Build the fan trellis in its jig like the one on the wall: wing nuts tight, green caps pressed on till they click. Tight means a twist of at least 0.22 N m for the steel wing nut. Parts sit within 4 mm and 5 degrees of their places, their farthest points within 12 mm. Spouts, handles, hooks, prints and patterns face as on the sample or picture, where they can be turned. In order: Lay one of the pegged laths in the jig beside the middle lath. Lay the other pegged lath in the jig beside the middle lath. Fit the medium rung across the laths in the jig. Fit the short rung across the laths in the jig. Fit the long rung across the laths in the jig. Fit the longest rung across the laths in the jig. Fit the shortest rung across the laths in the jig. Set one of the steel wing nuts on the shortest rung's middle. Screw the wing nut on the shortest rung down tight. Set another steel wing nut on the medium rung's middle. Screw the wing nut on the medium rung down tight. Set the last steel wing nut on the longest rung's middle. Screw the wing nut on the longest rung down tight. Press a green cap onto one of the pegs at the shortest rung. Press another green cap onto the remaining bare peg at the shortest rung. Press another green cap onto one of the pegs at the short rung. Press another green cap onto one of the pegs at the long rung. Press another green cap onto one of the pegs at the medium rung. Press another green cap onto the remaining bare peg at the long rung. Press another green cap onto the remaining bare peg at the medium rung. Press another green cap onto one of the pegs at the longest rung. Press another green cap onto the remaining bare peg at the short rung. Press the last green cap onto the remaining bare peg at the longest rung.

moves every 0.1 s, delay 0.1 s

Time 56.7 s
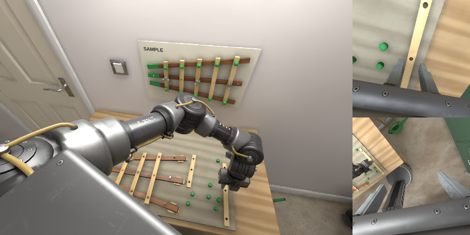C546 R629562268500600500584500445110e627488205 L557681316500600500598500483033e507585338 E533547

hold
L500505500
L499511500
L499518499
L500520500
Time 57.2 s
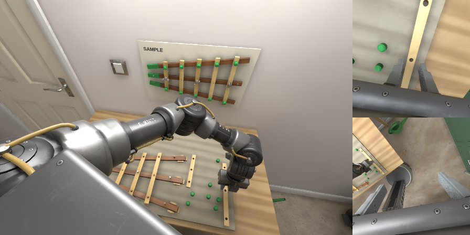C546 R629562268500600500584500445110e627488205 L556683316500600500598500482033e507586337 E533547

L500518500
L500513500
L500507500
hold
hold
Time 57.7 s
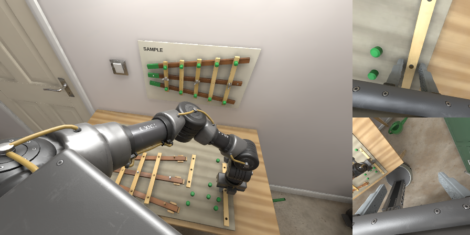C546 R629562268500600500584500445110e626488205 L556690316500600500598500482033e507591334 E533547

L500500500500500500467
L500500500
hold
hold
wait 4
L500492500
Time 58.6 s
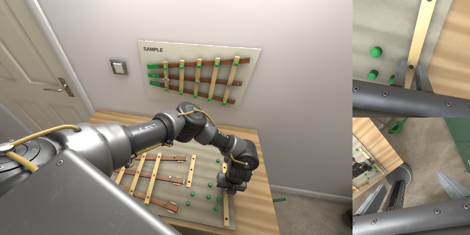C546 R629562268500600500584500445110e627488205 L557691316500600500598500482019e507591334 E533547

L499484500
L498473500e499481512
L494468501
L478470505
L460478508
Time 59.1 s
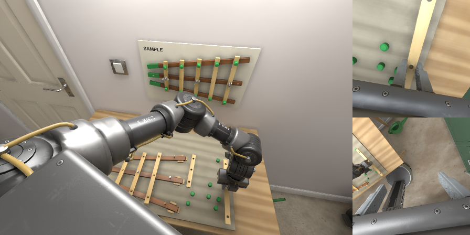C546 R629562268500600500584500445110e626488205 L555679316500600500598500482019e507584339 E533547

L445489512
L437496514
L433500515
L434500513e443498525
L435500512e442497521
